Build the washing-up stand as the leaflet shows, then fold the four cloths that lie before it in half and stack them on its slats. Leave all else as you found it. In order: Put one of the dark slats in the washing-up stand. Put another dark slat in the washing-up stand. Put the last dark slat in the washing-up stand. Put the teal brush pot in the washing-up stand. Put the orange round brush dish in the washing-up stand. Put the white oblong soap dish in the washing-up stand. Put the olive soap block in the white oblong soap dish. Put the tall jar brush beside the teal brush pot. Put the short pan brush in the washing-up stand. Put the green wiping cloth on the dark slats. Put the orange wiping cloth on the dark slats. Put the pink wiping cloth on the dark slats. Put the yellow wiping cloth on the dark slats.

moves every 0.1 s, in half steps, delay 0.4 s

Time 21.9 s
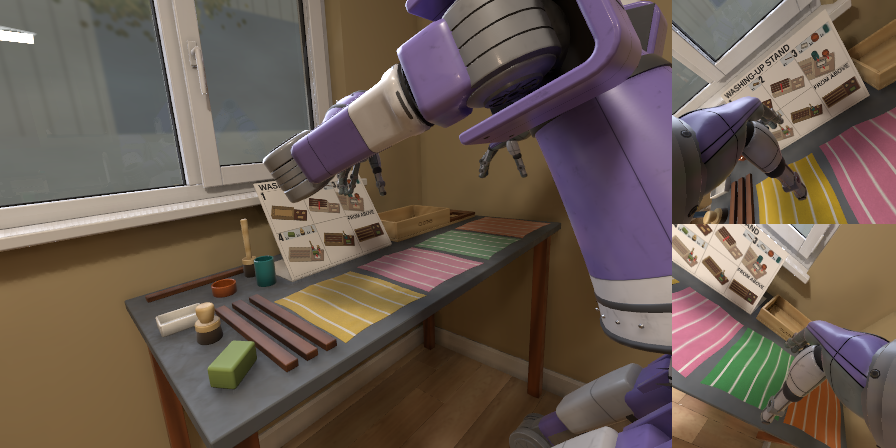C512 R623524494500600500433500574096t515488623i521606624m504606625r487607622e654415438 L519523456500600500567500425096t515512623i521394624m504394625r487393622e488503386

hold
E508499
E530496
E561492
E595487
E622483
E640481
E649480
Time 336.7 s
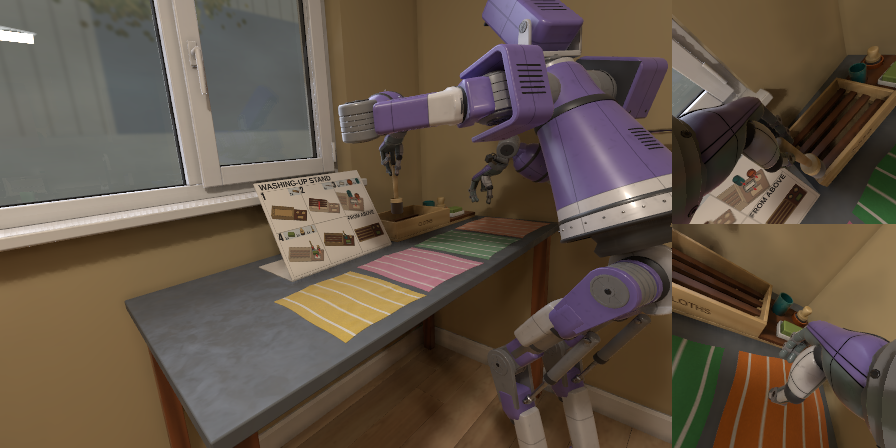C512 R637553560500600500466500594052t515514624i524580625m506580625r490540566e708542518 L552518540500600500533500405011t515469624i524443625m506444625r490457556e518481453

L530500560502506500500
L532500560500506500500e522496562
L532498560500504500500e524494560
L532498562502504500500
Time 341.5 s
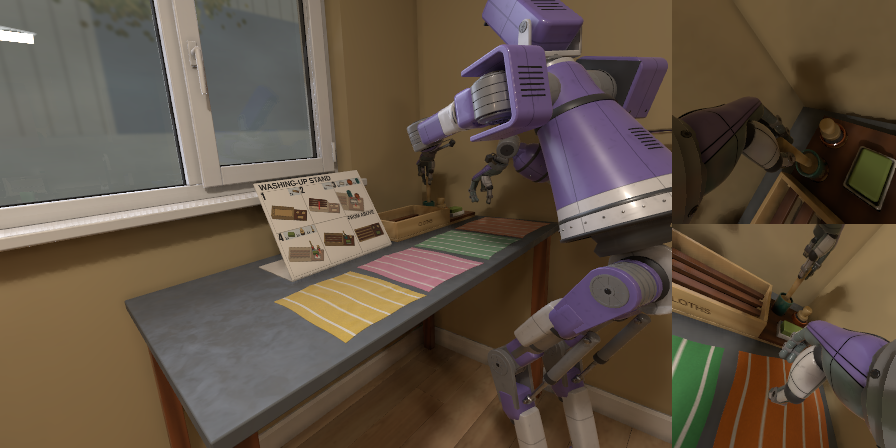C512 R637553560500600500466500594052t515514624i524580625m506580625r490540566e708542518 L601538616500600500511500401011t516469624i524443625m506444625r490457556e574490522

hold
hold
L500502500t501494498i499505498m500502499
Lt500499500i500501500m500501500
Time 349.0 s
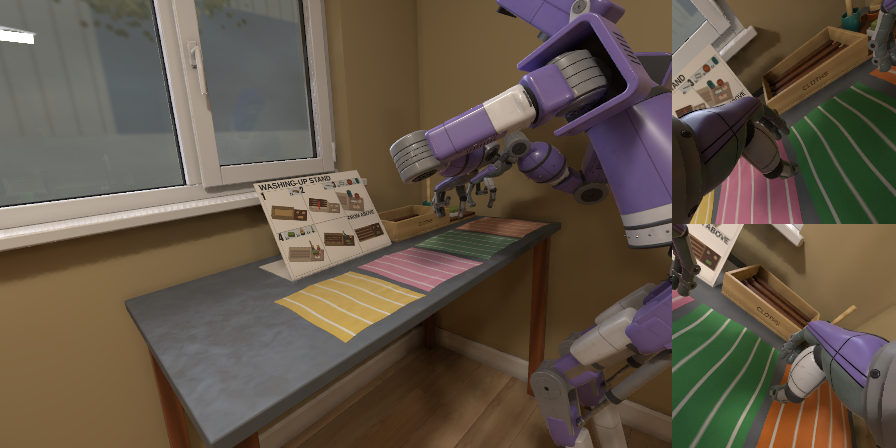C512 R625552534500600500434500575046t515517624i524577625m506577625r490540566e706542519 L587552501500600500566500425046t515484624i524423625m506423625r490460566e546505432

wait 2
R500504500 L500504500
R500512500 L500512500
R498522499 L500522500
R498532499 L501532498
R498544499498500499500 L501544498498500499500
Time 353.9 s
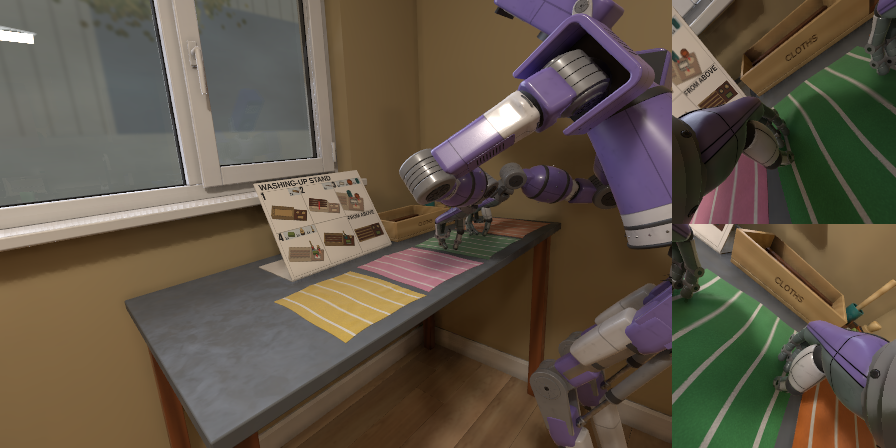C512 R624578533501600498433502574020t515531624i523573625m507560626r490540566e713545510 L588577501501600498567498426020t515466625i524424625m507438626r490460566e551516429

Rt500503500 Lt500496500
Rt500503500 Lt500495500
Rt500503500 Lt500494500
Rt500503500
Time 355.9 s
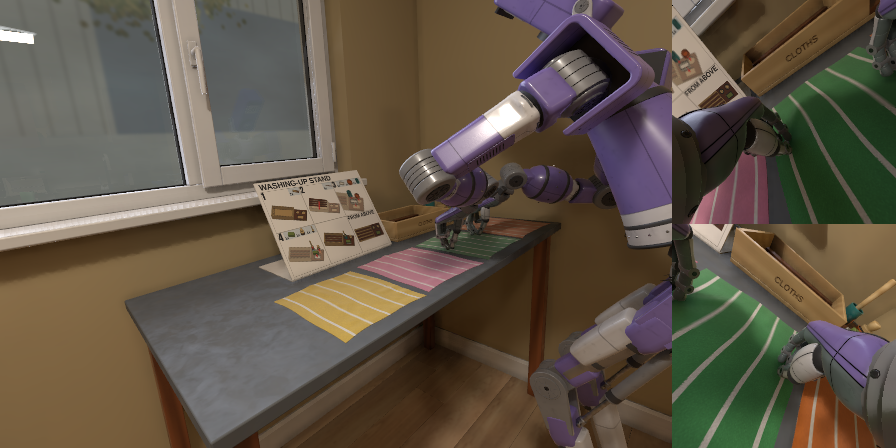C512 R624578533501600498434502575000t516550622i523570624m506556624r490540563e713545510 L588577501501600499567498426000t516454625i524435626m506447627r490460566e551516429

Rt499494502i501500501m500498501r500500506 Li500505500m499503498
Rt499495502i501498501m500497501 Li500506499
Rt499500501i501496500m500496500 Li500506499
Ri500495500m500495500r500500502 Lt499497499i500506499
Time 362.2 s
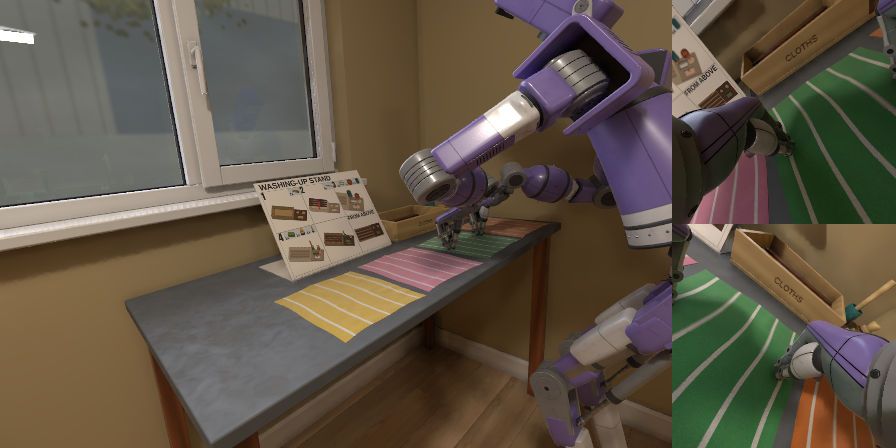C512 R624577533501600498433502575000t516543626i524550626m507549627r490543556e713545510 L588577501501600498567498426000t515456625i524451625m506451626r490457555e551516429

Rt499500499i500501500m499502499r500499503 L500494500t500500499r500501505
Rt500500499r500498506 Lt500500498i500498500m500499499r500502507
Rt500500498m499502499r500498507 Lt500499499r500502507
Rr500499505 Lt500496499i501499500m499501500
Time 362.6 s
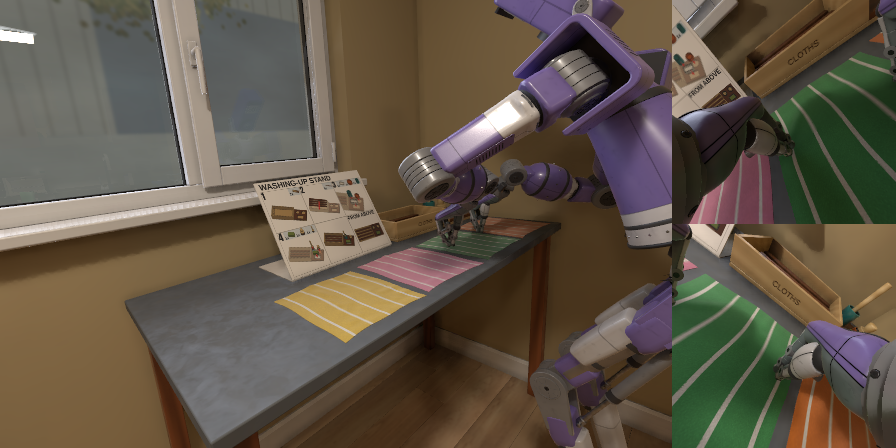C512 R624574533501600498433502575000t516543626i524550626m507549627r490543556e713545511 L588574501501600499567498426000t515457625i524451625m506451626r490457556e551515429

Rt501504498i501501500m500499499r500499503 Lt500494499i501499500m500502500
Rt501506498m500498499r500500501 Lt500495498
Rt501507498i500501500r500500499 Lt500497499m500501500
Rt501506498i500501500 Lt500498499i500498500r500500501
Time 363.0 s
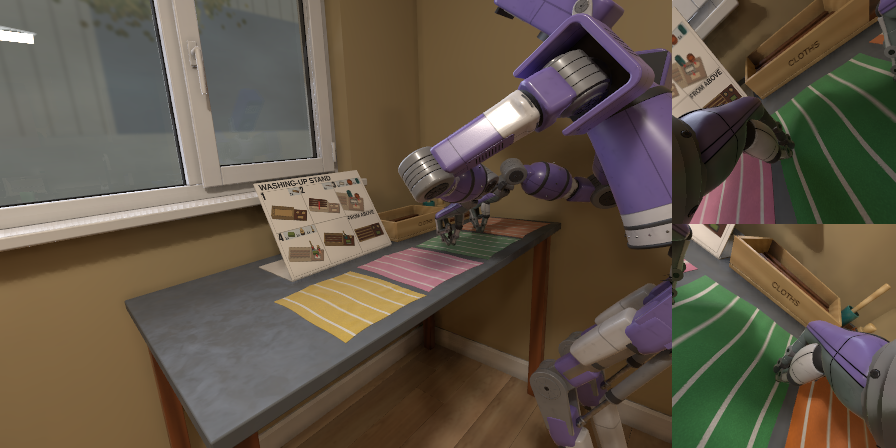C512 R624574533501600498433502575000t515540625i523549625m506551626r490541563e713545511 L588574501501600499567498426000t514460625i523451625m506449625r490459563e551514429

Lt500497499m500501499
Rm500498499r500500499
Lt501496498
Rr500501499 Lt501495498
hold
Ri501502500 Lt501494499i501499500m500502499r500500499
Lr500500498
Lt500495498i501498500m500501499
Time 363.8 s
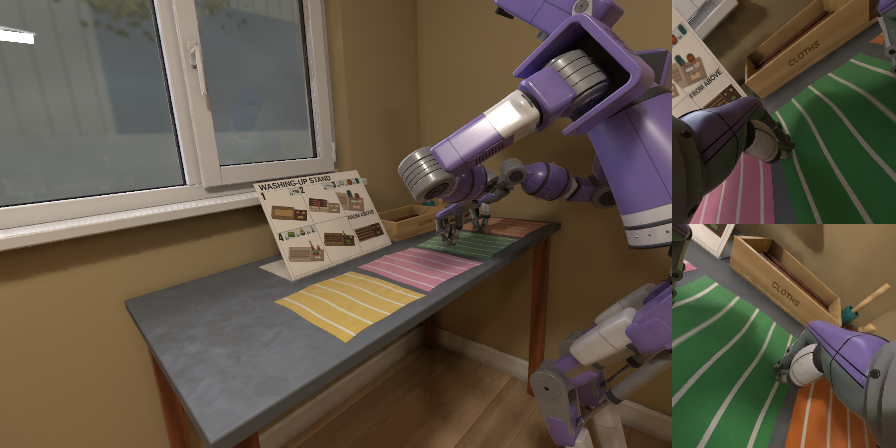C512 R624574533501600498433502575000t514541624i523548625m506550625r490540562e713545511 L588574501501600499567498426000t514460625i523452625m506450625r490460565e551514429

Rt501505498 Lt500497499m500501500
Lr500500501
Lt500496499
hold
Rr500500499
Lr500500501
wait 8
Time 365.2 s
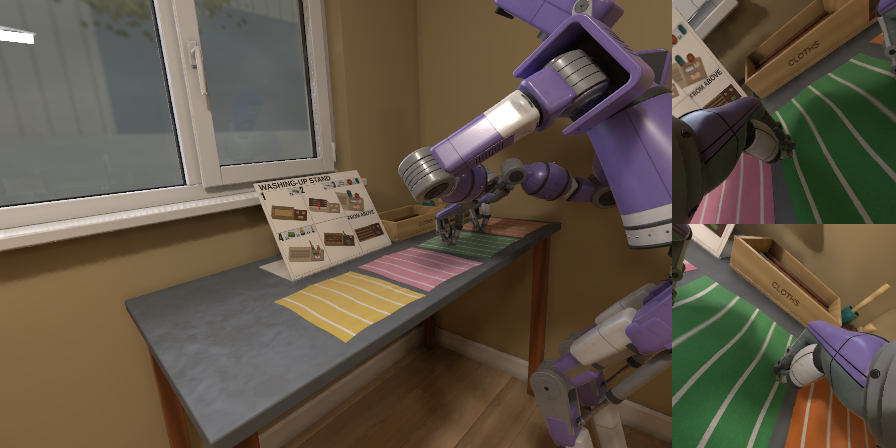C512 R624574533501600498433502575000t514541624i524548625m506550625r490541561e713545511 L588574501501600499567498426000t514460625i524452625m506450626r490460565e551514429

hold
hold
hold
hold
Lt501496499
hold
hold
hold
hold
hold
hold
hold
hold
hold
Ri501503500
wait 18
Li501497501
Lt500505501i502489503m500495501r500501502
Lt500522503i504470505m501481504r500504516
Lt499532502i499456501m501462503r498484545
Lt502536500i497456497m498455499r497452553
Lt501533495i496474496m497469497r498439536
Lt501523496i497486497r500455511
Li498490497m499491498
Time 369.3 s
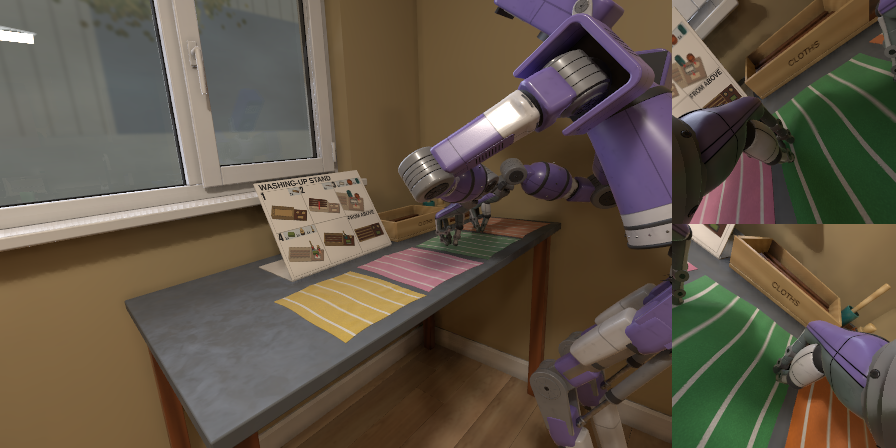C512 R624574533501600498433502575000t514541624i524548625m506550625r490541561e713545511 L588574501501600499567498426022t514472627i527433629m507437629r490463576e551514429

Lr500489498
Ri501504501 Lr499492499
Rt500496501i503515504m500504501r500499501
Rt500477503i503534504m501516503r500494515 Lr500498500
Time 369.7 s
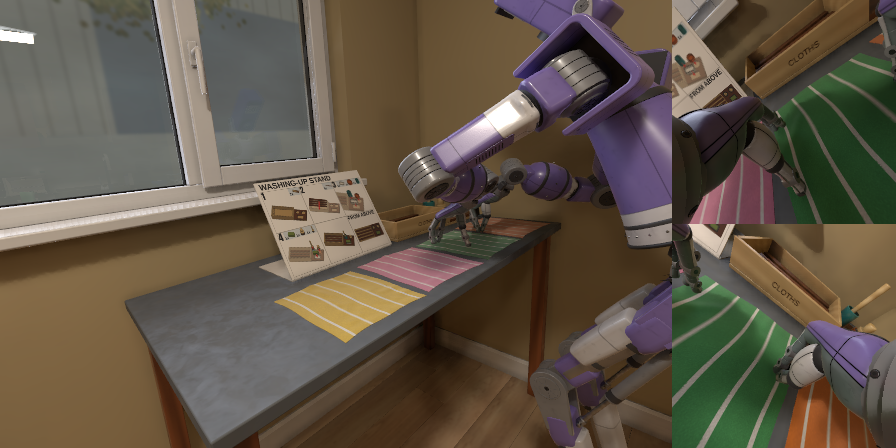C512 R624574533501600498433502575000t514541624i524548625m506550625r490541561e713545511 L588574501501600499567498426095t515510624i522401626m504399627r488403623e551514429

Rt499466503i501543502m501536504r498513548
Rt501458499i498540497m498546500r497546558
Rt501469497i496529495r497563541
Rt501479496i496515496r499548513
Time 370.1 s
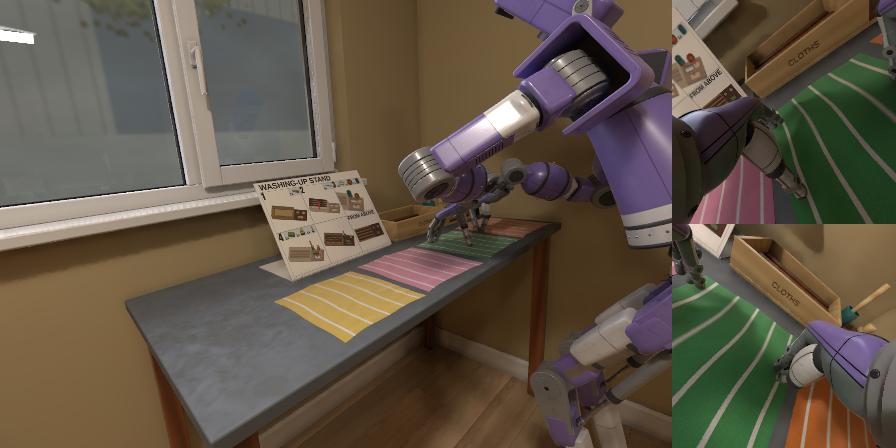C512 R624574533501600498433502575000t515539624i525556627m506552626r490540562e713545511 L588574501501600499567498426096t515512623i521394624m504394626r487393622e551514429

Rt500490497i498507497m499509497
Ri499503499m500506499r500512498
Rm500504499
Ri499500500
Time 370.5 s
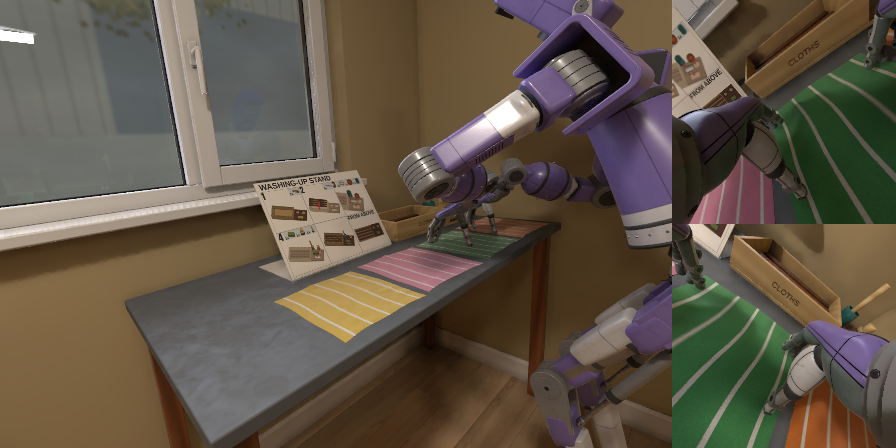C512 R624574533501600498433502575092t515494625i523602626m505599627r487589624e713545511 L588574501501600499567498426096t515512623i521394624m504394625r488393622e551514429

R500502500 L501502498
R500504497 L503506500
R500508497502500501500 L504508498502500501500
R501510496 L504510498
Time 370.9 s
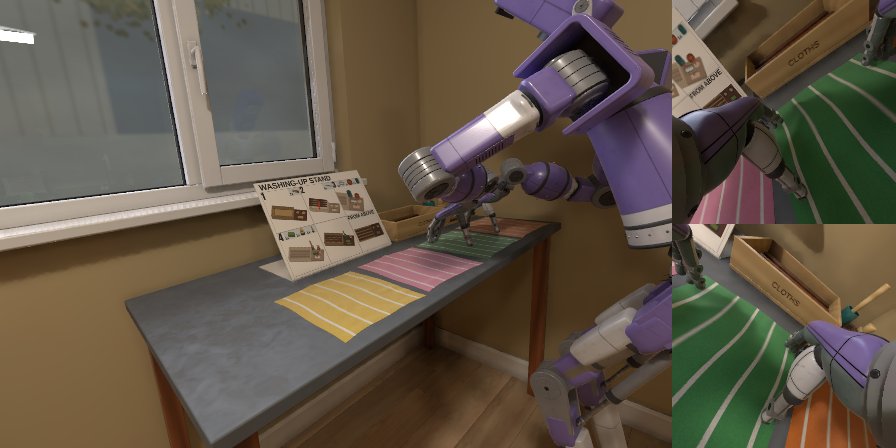C512 R624574533501600498433502575096t515487623i522607624m504606625r487606622e713545511 L588574501501600499567498426096t515512623i521394624m504394625r488393622e551514429

R501510496502500501500 L504512498502500501500
R501510498502500501500 L504510498502500501500
R501508498502498501500 L501506498
L501504498502500501500
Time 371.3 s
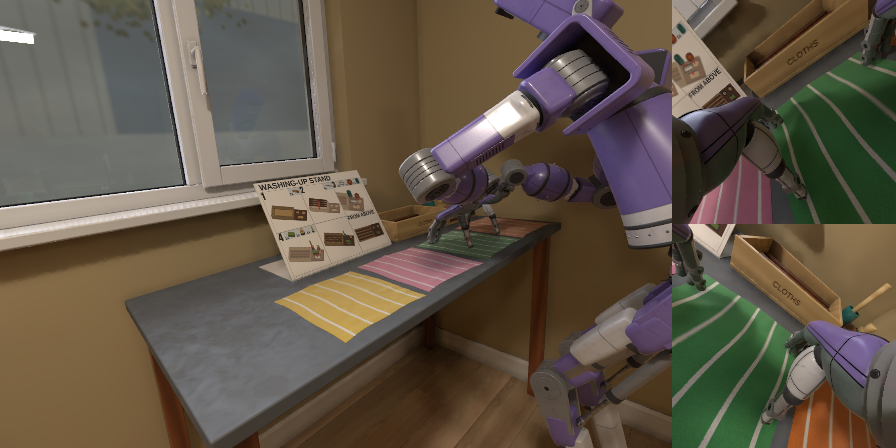C512 R624575533501600499433501575096t515487623i521606624m504606625r487606622e713545510 L588575500501600499567499426096t515512623i521394624m504394625r488393622e551515429

R501502498502500501500 L501504498
hold
hold
hold
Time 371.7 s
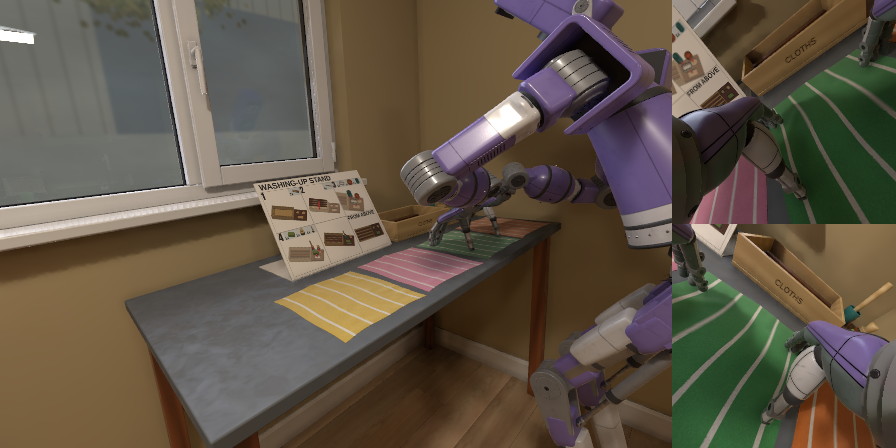C512 R624577532500600500433500574096t515487623i521606624m504606625r487606622e714545509 L589577500500600500567500426096t515512623i521394624m504394625r488393622e552517429

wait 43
R500502500 L500502500
hold
R500502500 L500502500
hold
hold
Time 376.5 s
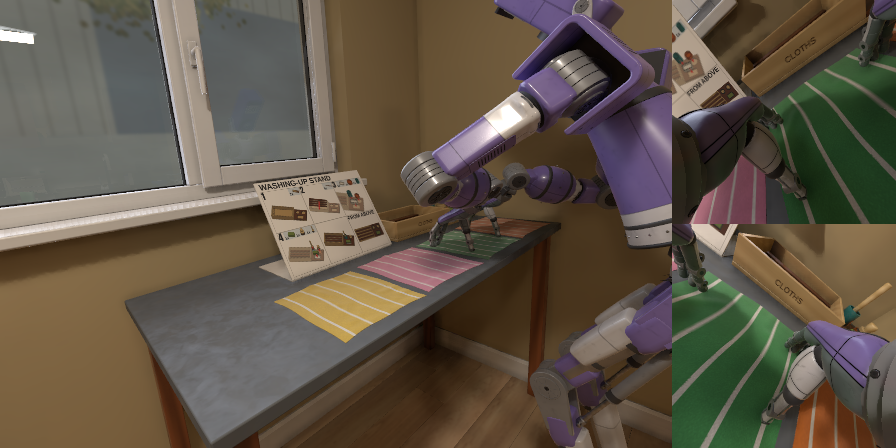C512 R624577532499600501433499574096t515487623i521606624m504606625r487606622e715545509 L589577500500600500567500426096t515512623i521394624m504394625r488393622e552517429

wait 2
Rt500507502i500495501m500498500r500499500 Lt500494502i500502501m500502500r500502500
Rt500511502i500491501m500492500r500493500 Lt500491502i500507502m500507500r500507500
Ri500492501m500489500r500489500 Li500511501m500512500r500511500
Rt500506500i500494500m500495500r500495500 Li500506500m500505500r500505500
Rt500501500i500498500r500496500 Lt499497499i500503499m500505500r500504500
Rt500509501i500494501m500498500 Li500501500r500502500
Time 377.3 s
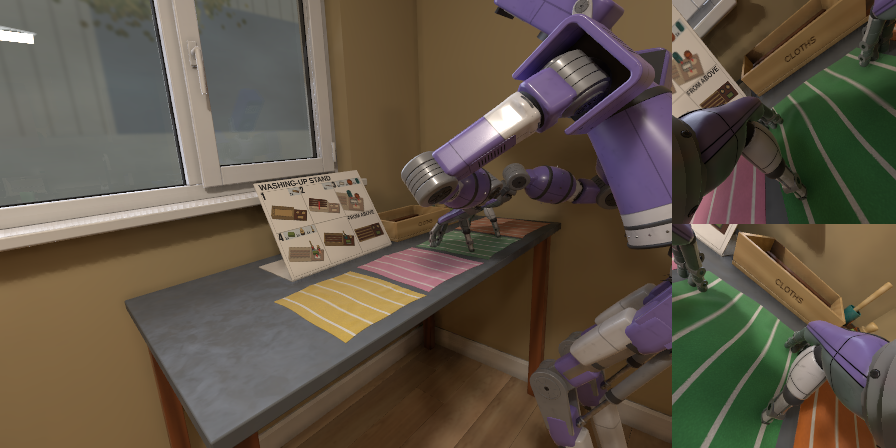C512 R624577532499600501433499574096t515489623i521604624m504606625r487606622e715545509 L589578500500600500567500426096t515511623i521394624m504394625r488394622e552517429

Rt500501500i500499500 Lt500493501i500506501m500504500r500507500
Rt500499500 Lt500499500i500501500m500502500r500501500
Lm499501500
Ri500501500
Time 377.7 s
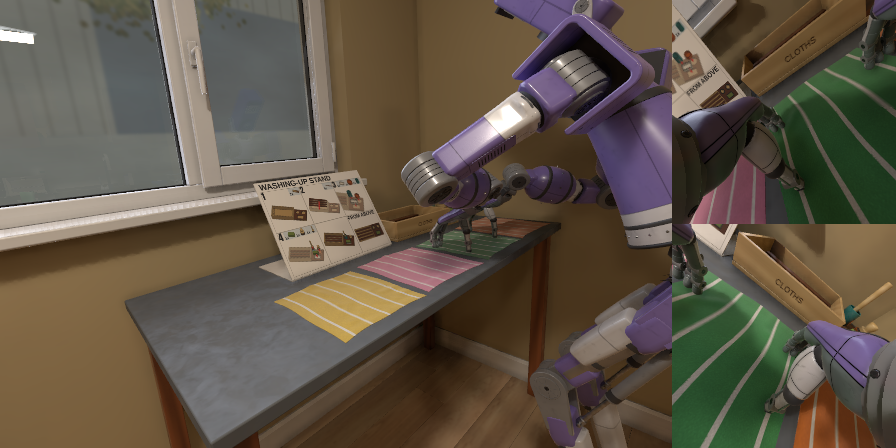C512 R624577532499600501433499574082t515499624i521595625m504597625r487597622e715545509 L589578500500600500567501426085t515503625i521404625m504402625r488403622e552517429

Ri500501500
Lt500501500m500501500
hold
hold
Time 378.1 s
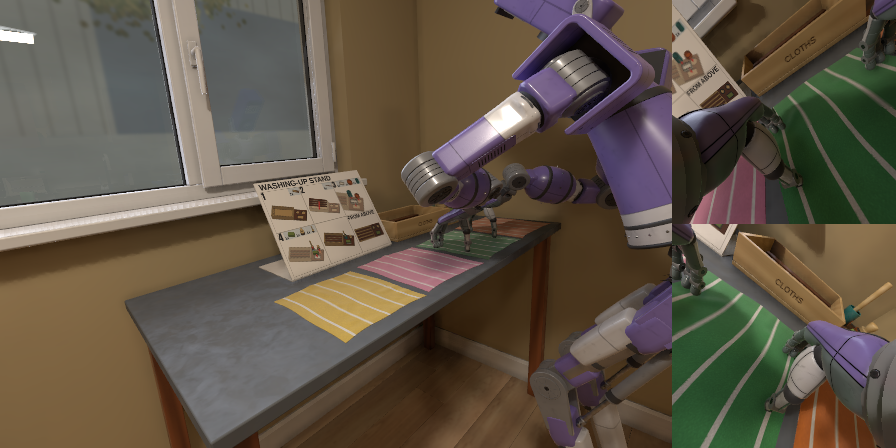C512 R624577532499600501433499574079t515500625i521594625m504595625r487596622e715545509 L589578500500600500567501426079t515499625i521406625m504405625r488406622e552517429

R500502500 L500502500
R500504500 L500504500502500501500
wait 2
Ri500498500m500498500r500499500 Lt500499500i500502500m500502500r500501500
Rt500506500i500495500m500492500r500493500 Lt500493500i500506500m500505500r500507500
Rt500510500i500495500m500495500r500490500 Lt500490500r500510500
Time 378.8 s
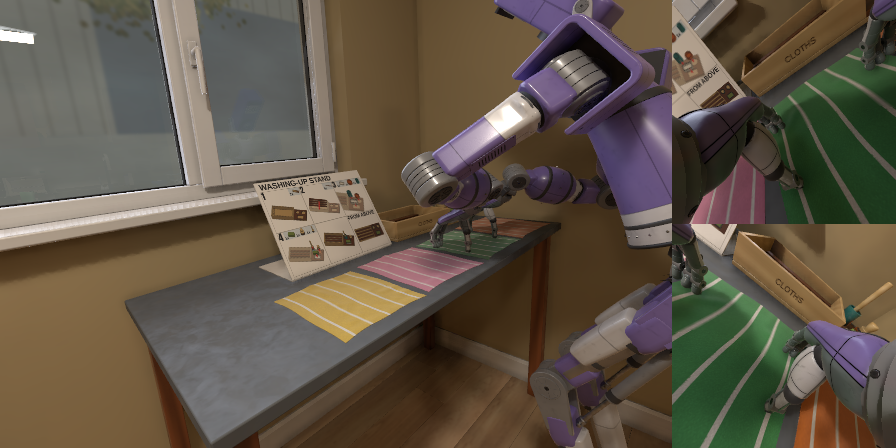C512 R624578532499600501433499574080t515499625i521594625m504595625r487596622e715545509 L589578500499600501567502425081t515501624i521406625m504406625r488405622e552517429

Ri500495500m500495500r500495500 Lt500495500i500506500m500505500r500505500
Rt500504500i500495500m500495500r500496500 Lt500495500i500505500m500505500r500504500
Rt500504500i500496500 Lt500495500m500505500
Rt500504500i500497500m500495500 Lm500505500
Rt500502500m500499500r500498500 Lt500494500m500505500
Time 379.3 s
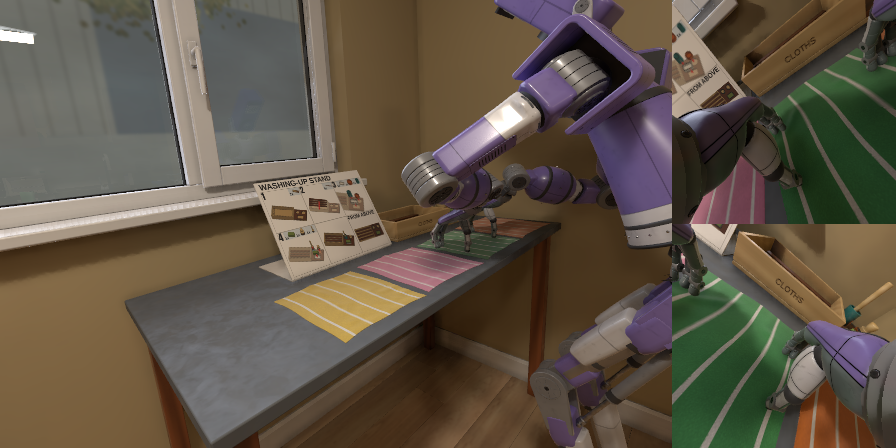C512 R624578532500600501433499574071t515504625i521590625m504591625r487588622e715545509 L589578500499600501567501425073t515497624i521411625m504408625r488413622e552517428

Rt501513500i500492500m500496500r500495500 Lt501490500i500505500m500502500r500504500
Rt501524498i500486499m500493499 Lt501479499i500512499m500505500
Rt502528496i500485498m500491499r500496500 Lt502472497i500516498m500508499r500504500
Ri500489498m500491499r500494500 Lt502478497m500509499r500505500
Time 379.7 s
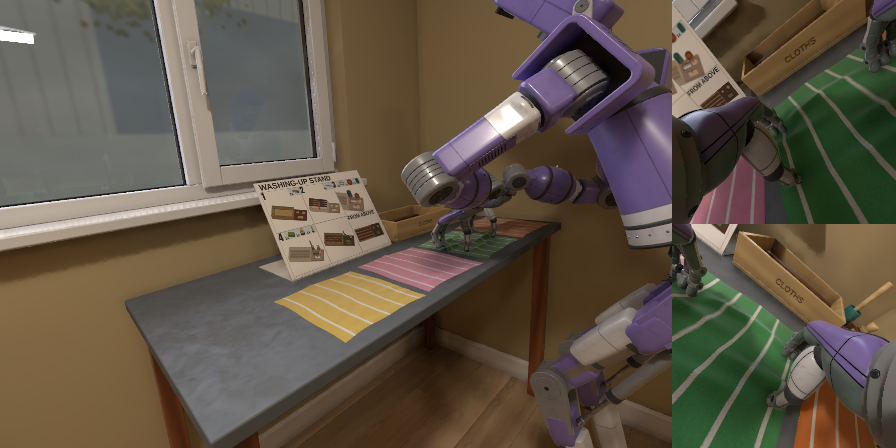C512 R624578532500600501433499574065t515506624i521585625m504587625r487585622e715545509 L589578500499600501567501425067t515496624i521415625m504412625r488415622e552517428

Rt499485501i500511501m500502501r500503500 Lt501490499i500506500m500508500r500509500
Ri500516502m500507501r500506500 Lt499502501i500503501m500507500r500510500
Rm499509501 Lt499505501i500501501r500508500
Rt500488501i500507500m499507501 Lt499504501m500505500r500506500
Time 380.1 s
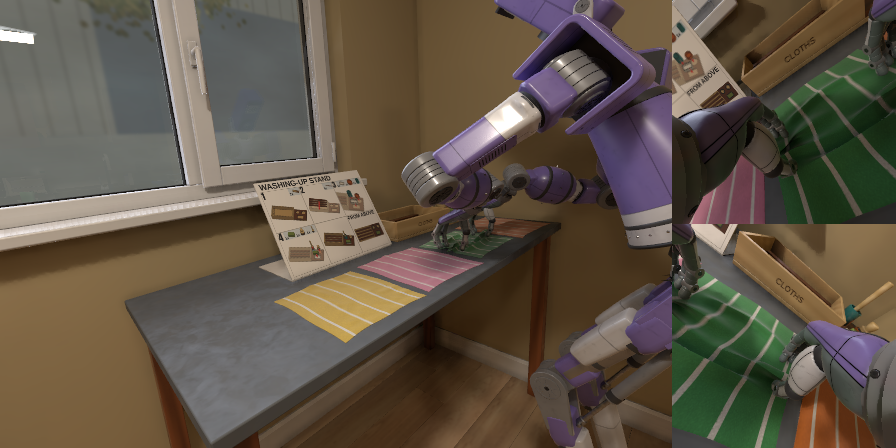C512 R624578532500600501433499574031t516529622i521570624m504580624r487580622e715545509 L589578500499600501567501425036t516474623i521429624m504418625r488420622e552517428

R500500500t500491500i500502500 L500500500t500503501m500504500r500504500
Rt500492500 Lt500503501
Ri500499500 Lr500502500
Rt500501500m500501500
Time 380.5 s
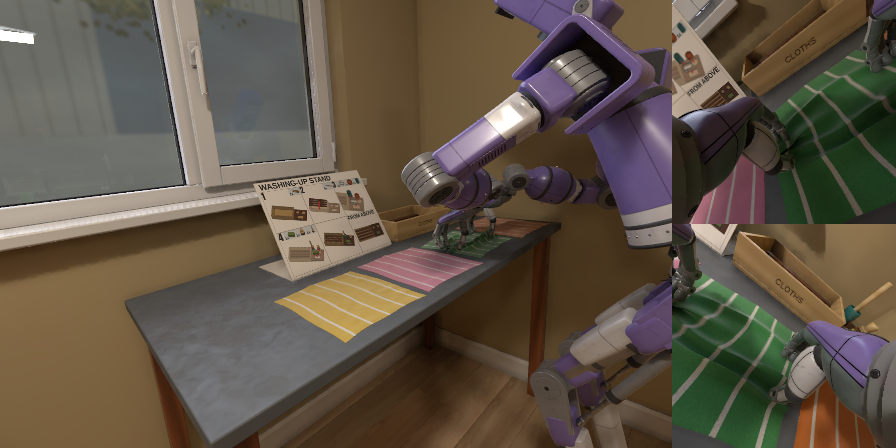C512 R624578532499600501433499574056t515514624i521584626m504585625r487585622e715545509 L589578500499600501567502425030t516473623i521433625m504424625r488430622e552517428

Rt500503500
Rm501500500 Lt500503501r500501500
R500502500t500502500 L500502500i500500501
hold
Li500501500m500501500
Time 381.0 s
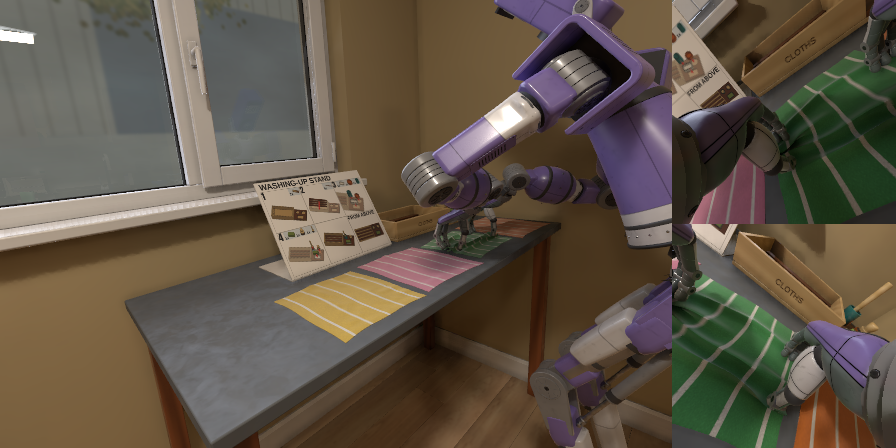C512 R624578532499600501433499574064t515506624i521584625m504586626r487585622e715545509 L589578500499600501567501425030t515474624i521433625m504427625r488434622e552517428

Rt500502500m500499500 Lt500502500m500502500r500501500
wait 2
Rt500502500
Rt500504500i500497500m500497500r500497500 Lt500499500i500502500m500501500
Rt500505500i500495500m500495500r500495500 Lt501490498i500507499m500504500
Rt500505500i500495500r500495500 Lt501480495i500512497m500507499
Rt500505500i500495500m500495500r500495500 Lt502475492i500514496m500509498r500501500
Ri500495500m500495500r500495500 Lt502481493i499511496m500509498r500503500
Rt500504500i500495500m500495500r500495500 Lt501487495i499509497m500507498r500504500
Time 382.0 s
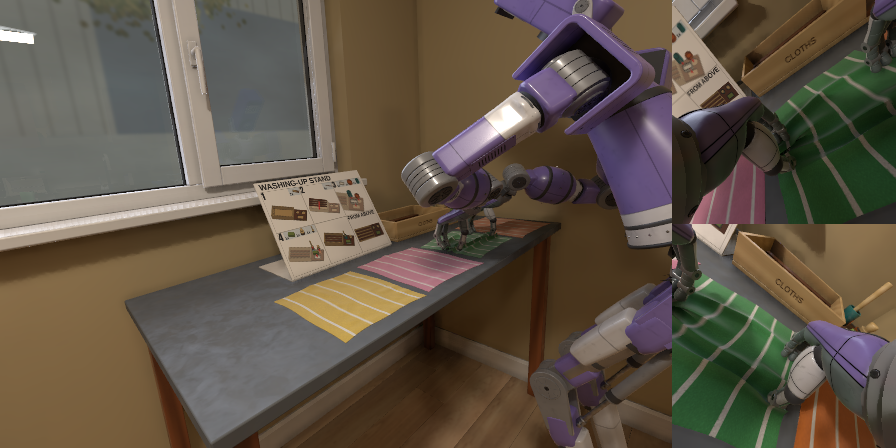C512 R624578532499600501433499574060t515509624i521584625m504586625r487584622e715545509 L589578500499600501567501426029t515475624i521434625m504428625r488436622e552517429

Rt500504500i500495500m500495500r500495500 Lt501488495i499510497m500506499r500504500
Rt500504500i500495500m500495500r500495500 Lt501487495i500511497m500505499r500504500
Rt500505500i500495500m500495500r500495500 Li500512496m500506499r500503500
Ri500495500m500494500r500495500 Lt502485494i500513496m501506499r500503500
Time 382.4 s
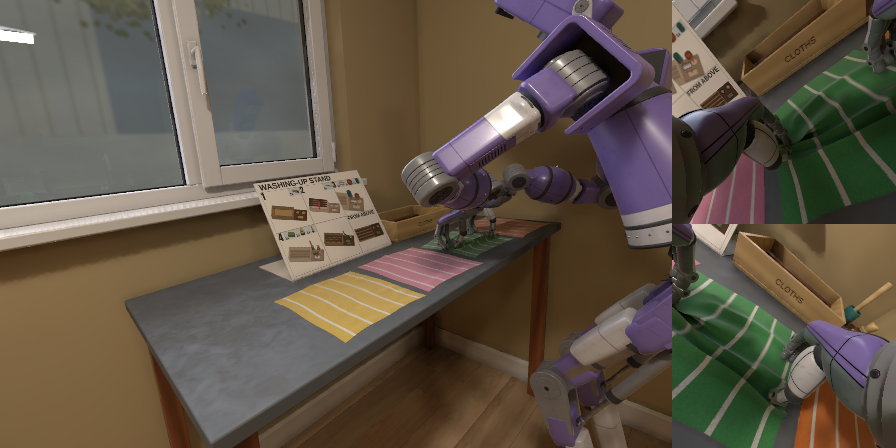C512 R624578532499600501433499574051t515513624i521577625m504582625r487578622e715545509 L589578500499600501567501425002t517457620i521444623m504436624r488437622e552517428

Rt500505500i500495500r500494500 Lt502485493i499514495m501506498r500503500
Rt500506500i500495500m500494500r500494500 Lt502484493m500506498r500503500
Rt500506500i500495500m500494500r500494500 Li498515494m500506498r500503500
Rt500507500i500495500m500494500r500494500
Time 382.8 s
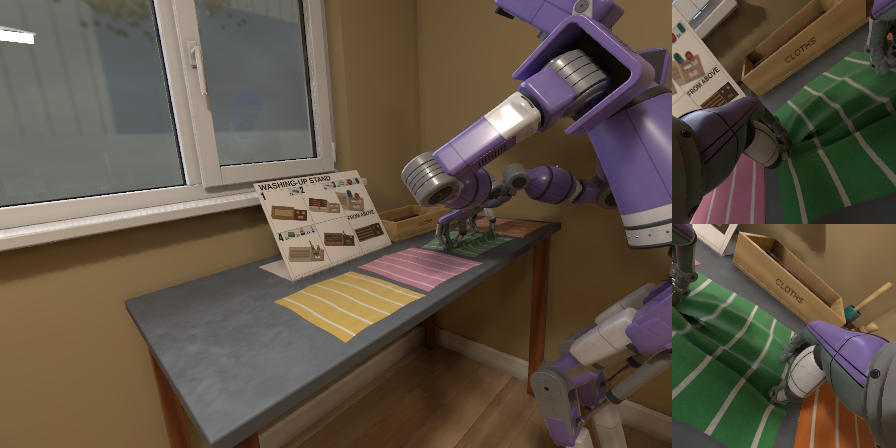C512 R624578532499600501433499574044t515515625i521571625m504577626r487571622e715545509 L589578500499600501567502425000t516457620i521444624m504439624r488442622e552517429

Rt500507500i500494500m500494500r500494500 Lt503483493i499516494m501506499
Rt500507499i500494500m500493499r500494500 Lr500501500
Rt500508499i500494500m500493499r500494500 Lt503482492i500517493m500506498r500501500
Rt500508500i500494500m500494500r500494500 Li500518493m500506498r500502500
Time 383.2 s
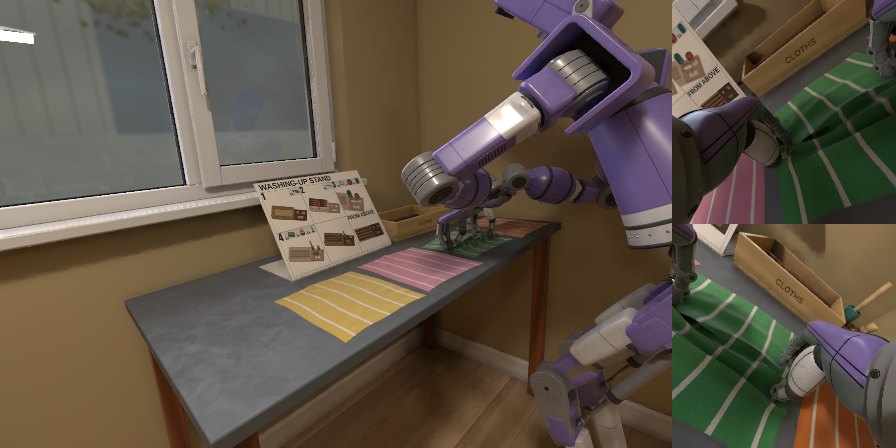C512 R624578532499600501433499574034t515519625i521564626m504572626r487564622e715545509 L589578500499600502567502425000t515456621i521444625m504441623r488446622e552517429

Ri500494500m500495500r500494500 Lt503481491
Rt500506500i500492499m500495500r500494500 Lm501507498r500502500
Rt500508499i500492498m500494499r500494499
Rt500509499i500493498m500494500
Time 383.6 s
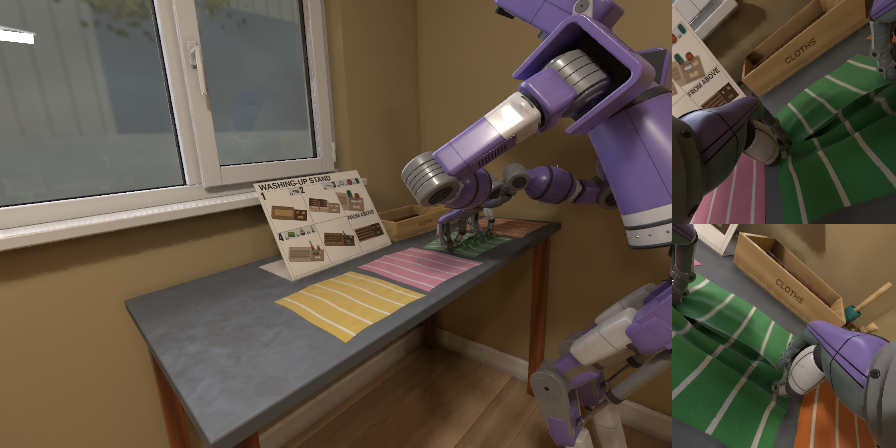C512 R624578532499600501433499574023t515524625i521558626m504566626r487557622e715545509 L589577500499600501567502425000t515456621i520444626m504443624r488447622e552517429

Rt501504499m500495500 Lt502481491m500507497r500501500
Rm500495500
Ri500497499m500494500
Rm500495500
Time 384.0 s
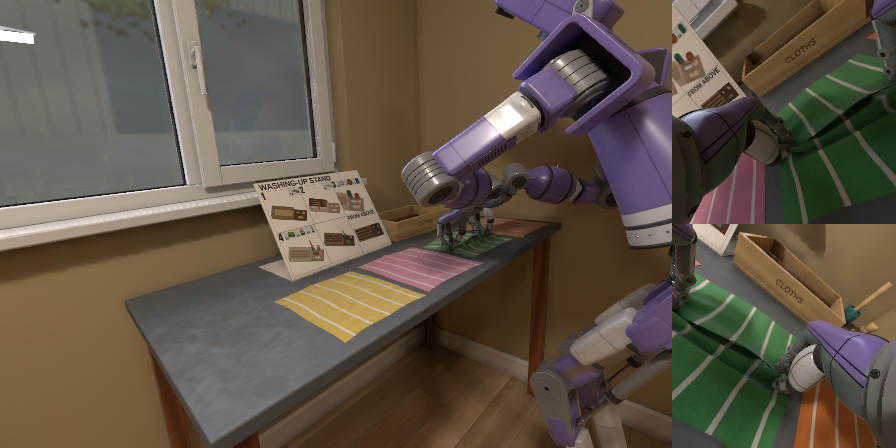C512 R624577532499600501433499574011t514529625i521551626m504558625r487549622e715545509 L589577500499600501567502425000t516455621i527449625m505443624r488450622e552517429

Rt500506499m500499499
Rt501517496i499492497m500498498
Rt503528491i498486494m501495497
Rt504531487i497484492m501493496
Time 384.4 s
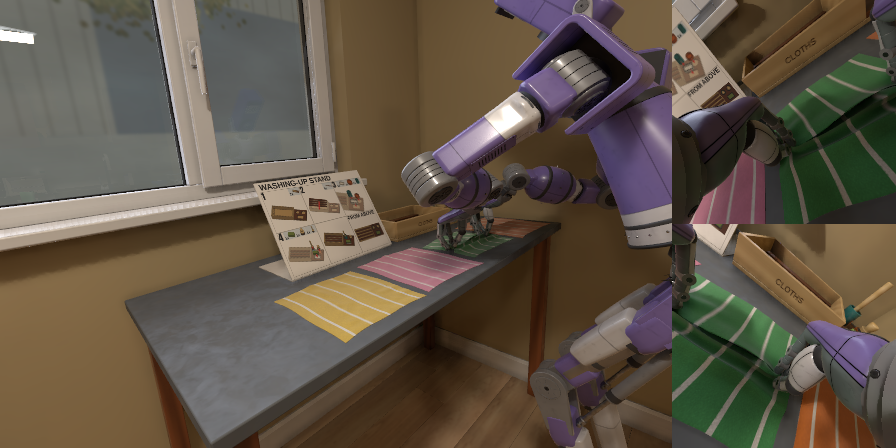C512 R624578532500600500433499574006t515529625i521549625m504551626r487547621e715545509 L589578500499600501567502425000t516455621i527449625m504444624r488450622e552517429

Ri498484492
hold
hold
R499496502m500494498 L498498499
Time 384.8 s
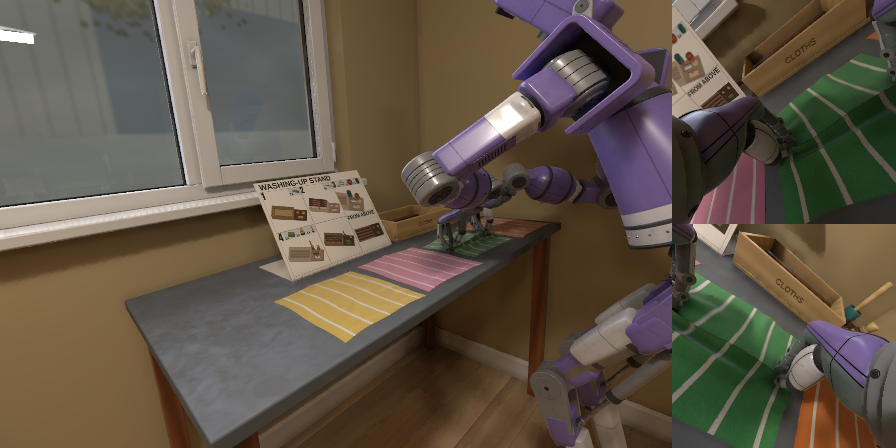C512 R624578532500600500433499574000t514534624i521547625m504548624r487547621e715545509 L589578500499600501567502425000t516455621i527449625m504444624r488450622e552517429

R499488502 L498490499
R499484502t504529488m500494497 L500484500t502481491
R502482501 L500482500
R502482501 L500482500m500507497
R500482500m500493497 L500482500
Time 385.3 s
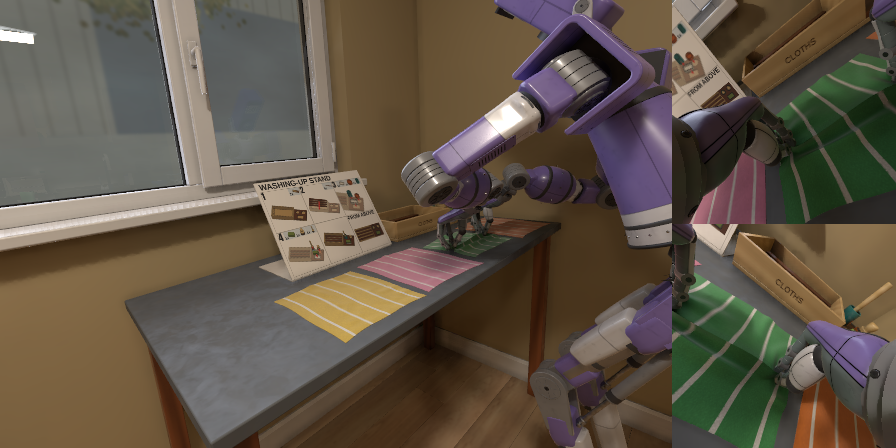C512 R624577532500600501433499574000t514536624i521547625m505547624r487547621e715545509 L589577500499600501567501425000t516455621i527449625m504444624r488450622e552517428

R500482500 L499484502i493514494
R500484500 L499484502
R500490500t504529487 L500490500t503481491r500501500
Li497516493m501508497
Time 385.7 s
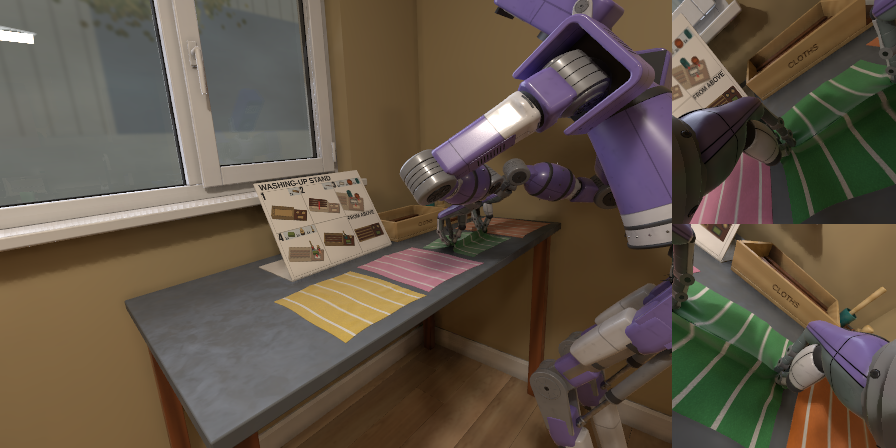C512 R624573532499600501433499574000t514537624i522548625m504547624r487547621e714545510 L589573500499600501567501425000t516454621i527449625m504444624r488450622e551516428

Li498517492
hold
Lt506480490i499517492
Lr500501500
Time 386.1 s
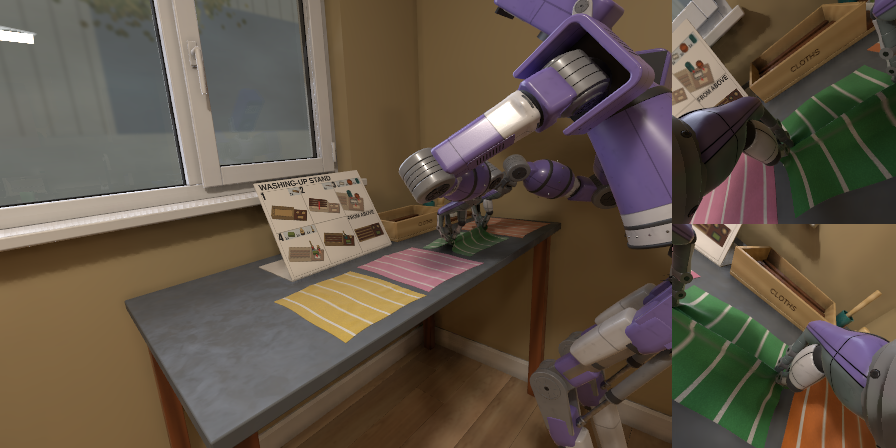C512 R624570532499600501433499574000t514537624i522548625m503546624r487547621e713545511 L589571500499600501567501425000t513454621i522448626m503444625r488451622e551515429

hold
hold
Lt506481491m501510495
L500498500
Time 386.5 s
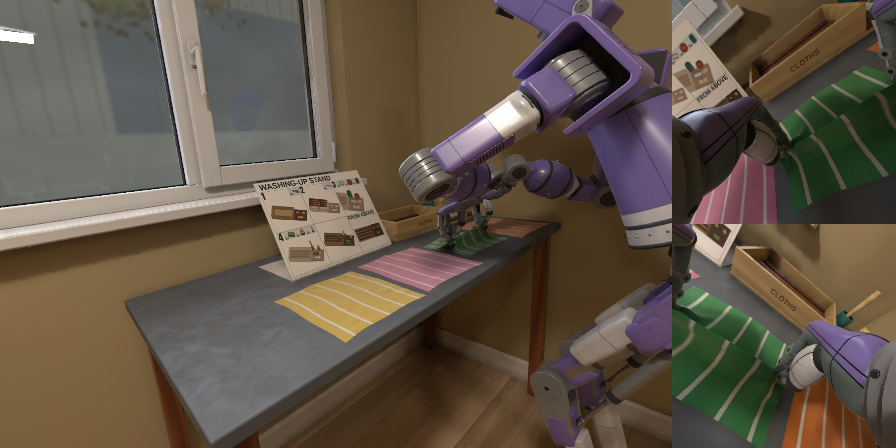C512 R624570532499600501433499574000t514537624i522548625m503546624r487547621e713545511 L589571500499600501567501425000t511454621i520449625m503443626r488451622e551515429

R500496500 L500494500
R499490502 L499490502
R499480502 L499482502
R499472502 L499474502
R497464503 L499464502e491480508
R496458505 L496458502
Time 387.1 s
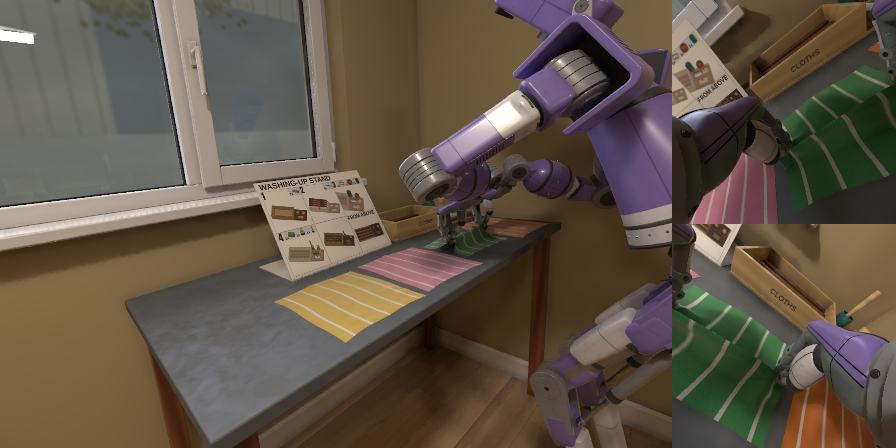C512 R624570532500600501433499574000t514537624i522548625m503546624r487547621e713545511 L589570500499600501567501425000t512453621i522450625m504443626r488452622e551515429

R496456505 L493456505
R495458506 L494458508
R492458509 L494458508
R491460511 L492460509
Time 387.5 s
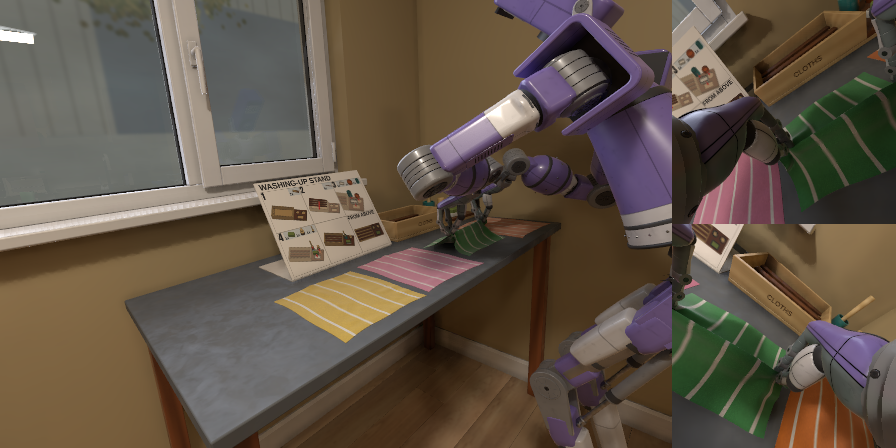C512 R624565532499600501433499574000t514537624i522548625m503546624r487547621e711545512 L589565500499600501567501425000t512453621i522450625m504443626r488452622e550513430

R490460512 L488460511
R488460511 L487460513e491474511
R487462513 L487462513
R486462517 L485462516
